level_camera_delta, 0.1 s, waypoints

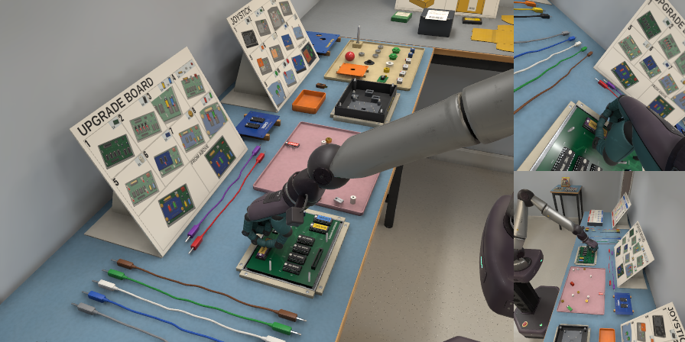R -1 675 707, 0 100 0, -93 0 38, 0, tips 17 40 106, 19 51 107, 7 44 69, -10 41 61, -21 40 55. Base. Camera 693, -2 57 82, 100 3 0

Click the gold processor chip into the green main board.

R500506500501499500501t501505497i501496498m500500501r501499501l500500501 B500500500
